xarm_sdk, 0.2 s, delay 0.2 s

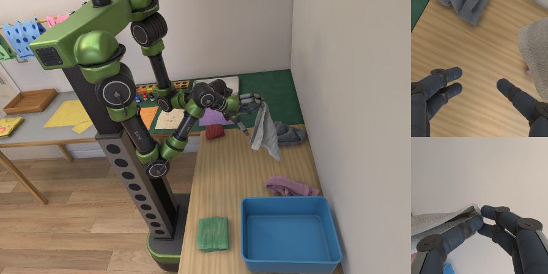R 530 -46 410, 96 20 -17, 22 -22 95, 0, tips 0 -4 142, 12 10 147, -12 3 143. L 451 38 212, 34 12 -93, 41 -91 3, 45, tips 0 31 145, 12 -31 147, -12 -30 147. Base. Camera 508 -933 1062, -18 73 -66, 98 9 -17
right.set_servo_cartesian([530.1, -46.1, 410.4, 100.2, -14.9, 99.3])
right.set_gripper_position(0)
right.move_thumb(0.0, -3.9, 141.7)
right.move_index(11.5, 10.0, 146.7)
right.move_middle(-11.5, 2.9, 143.5)
left.set_servo_cartesian([451.2, 38.1, 212.3, 178.0, -20.8, 24.7])
left.set_gripper_position(300)
left.move_thumb(0.0, 31.4, 145.5)
left.move_index(11.5, -30.6, 146.7)
left.move_middle(-11.5, -29.9, 146.7)
base.move(0.0, 0.0, 0.0)

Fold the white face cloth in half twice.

right.set_servo_cartesian([530.1, -46.0, 410.5, 100.2, -14.9, 99.3])
right.move_thumb(0.0, 3.6, 138.5)
right.move_index(11.5, -1.8, 141.5)
right.move_middle(-11.5, -1.2, 141.9)
left.set_servo_cartesian([444.5, 1.7, 216.3, 178.5, -37.6, 17.1])
left.set_gripper_position(289)
left.move_thumb(0.0, 30.4, 145.5)
left.move_index(11.5, -29.7, 146.7)
left.move_middle(-11.5, -29.3, 146.8)
base.move(0.1, 0.0, 0.0)
